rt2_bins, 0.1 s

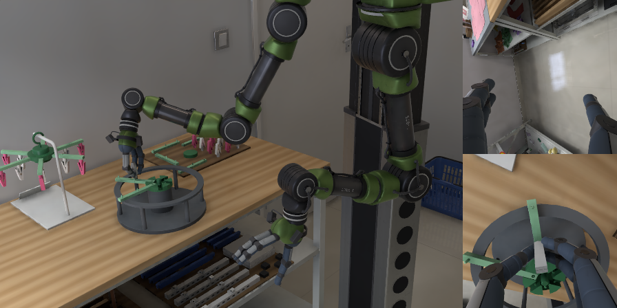R 542 -445 140, -5 -4 -100, -70 -71 7, 5, tips 0 -12 144, 12 10 146, -12 11 146. L 431 220 124, 71 0 -71, -71 0 -71, 126, tips 0 75 145, 12 -74 147, -12 -74 147. Base. Camera 967 1251 955, -38 -83 -41, -90 44 -5

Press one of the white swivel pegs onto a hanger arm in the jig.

0 128 128 126 128 128 128 255 128 128 128 128 128 128 128 128 128 128 128 128 128 128 128 0 128 128 128 128 128 128 128 128 128 128 128 128
